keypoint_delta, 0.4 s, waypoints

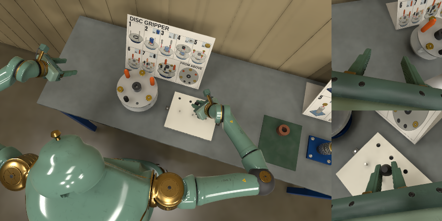R 161 1057 338, -38 81 46, 77 0 63, 21. L -414 898 457, 47 76 45, 69 0 -73, 66. Base. Camera 2007, 1 96 28, 100 -1 0

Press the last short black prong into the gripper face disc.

R360449507484500466456501467 L500500500 B500500500
